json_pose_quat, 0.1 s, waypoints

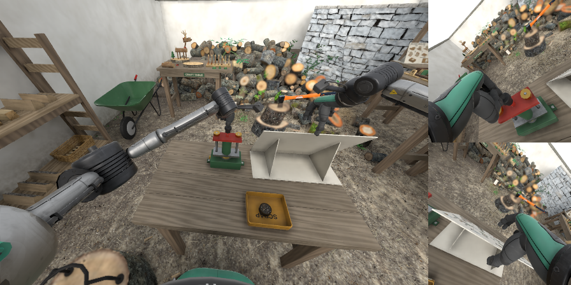R 569 -315 306, 0 0 -100, 100 -2 0, 80, tips 15 0 125, 23 94 125, 6 94 125, -10 40 66, -22 39 60. L 613 -6 255, 19 -1 -98, -98 2 -19, 0, tips 21 -44 80, 17 -48 125, 6 -44 75, -10 -40 66, -22 -39 60. Base. Head 5 40. Camera 98 7 611, 74 7 -67, 9 -100 0
{"right": {"position": [0.569, -0.315, 0.306], "rotation": [0.001, 0.714, 0.701, 0.001], "gripper": 0.080, "thumb": [0.015, 0.000, 0.125], "index": [0.023, 0.094, 0.125], "middle": [0.006, 0.094, 0.125], "ring": [-0.010, 0.040, 0.066], "little": [-0.022, 0.039, 0.060]}, "left": {"position": [0.613, -0.006, 0.255], "rotation": [0.065, -0.696, 0.712, -0.068], "gripper": 0.000, "thumb": [0.021, -0.044, 0.080], "index": [0.017, -0.048, 0.125], "middle": [0.006, -0.044, 0.075], "ring": [-0.010, -0.040, 0.066], "little": [-0.022, -0.039, 0.060]}, "base": [0.000, 0.000, 0.000], "head": [0.090, 0.696]}

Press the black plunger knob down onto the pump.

{"right": {"position": [0.572, -0.315, 0.304], "rotation": [0.003, 0.713, 0.701, 0.000], "thumb": [0.015, -0.001, 0.124], "index": [0.023, 0.093, 0.125], "little": [-0.021, 0.039, 0.059]}, "left": {"position": [0.613, -0.005, 0.233], "rotation": [0.060, -0.696, 0.713, -0.057], "thumb": [0.022, -0.044, 0.080]}, "head": [0.107, 0.697]}
